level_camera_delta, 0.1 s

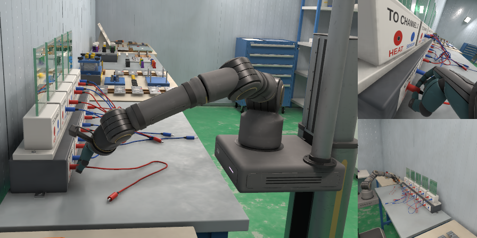R -240 407 964, -50 86 -2, -10 -4 99, 4, tips 13 27 90, 15 50 92, 6 38 52. Base. Camera 439, 1 26 97, 100 -5 0

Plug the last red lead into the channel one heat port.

R509483497500491500507t500494500i499507499m500500502 B500500500
